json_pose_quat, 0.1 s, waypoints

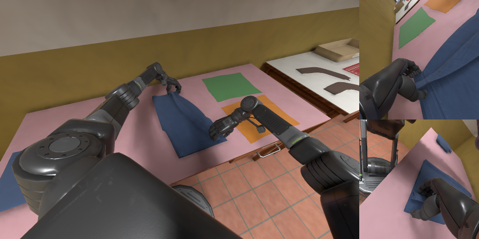R 442 27 844, 1 0 -100, -75 66 -1, 52, tips 15 13 125, 21 80 125, 4 80 126, -13 81 122, -28 83 109. L 615 433 843, 0 0 -100, -83 56 0, 53, tips 15 -13 124, 21 -81 125, 4 -81 125, -12 -80 122, -28 -83 110. Base. Head 32 52. Camera 67 42 1411, 51 32 -79, 52 -85 -1
{"right": {"position": [0.442, 0.027, 0.844], "rotation": [0.003, -0.414, 0.910, -0.002], "gripper": 0.052, "thumb": [0.015, 0.013, 0.125], "index": [0.021, 0.080, 0.125], "middle": [0.004, 0.080, 0.126], "ring": [-0.013, 0.081, 0.122], "little": [-0.028, 0.083, 0.109]}, "left": {"position": [0.615, 0.433, 0.843], "rotation": [0.001, 0.467, -0.884, -0.002], "gripper": 0.053, "thumb": [0.015, -0.013, 0.124], "index": [0.021, -0.081, 0.125], "middle": [0.004, -0.081, 0.125], "ring": [-0.012, -0.080, 0.122], "little": [-0.028, -0.083, 0.110]}, "base": [0.000, 0.000, 0.000], "head": [0.550, 0.899]}

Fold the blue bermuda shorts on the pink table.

{"right": {"position": [0.444, 0.026, 0.844], "rotation": [0.000, -0.414, 0.910, -0.004], "index": [0.021, 0.081, 0.125], "ring": [-0.012, 0.081, 0.122], "little": [-0.028, 0.082, 0.109]}, "left": {"position": [0.617, 0.432, 0.844], "rotation": [0.001, 0.467, -0.884, 0.001], "index": [0.020, -0.080, 0.125], "ring": [-0.013, -0.080, 0.122], "little": [-0.027, -0.083, 0.110]}, "base": [-0.001, 0.000, 0.000], "head": [0.535, 0.896]}
